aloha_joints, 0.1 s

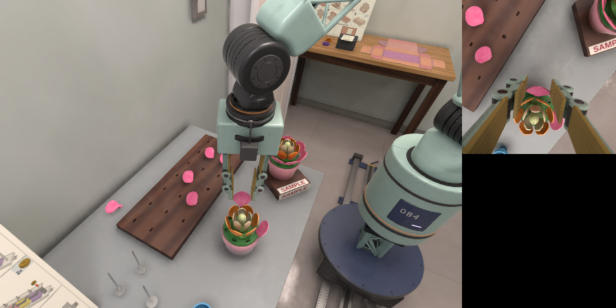R joints 44 28 106 -3 47 111, 530 -500 135, -4 -2 -100, -45 89 0, 45. Torso joints 7. Camera 907 -343 636, -65 -33 -68, -48 88 3
[0.767, 0.485, 1.858, -0.054, 0.812, 1.942, 0.25, 0.007]

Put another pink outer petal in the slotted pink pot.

[0.771, 0.495, 1.863, -0.038, 0.799, 1.926, 0.25, 0.007]
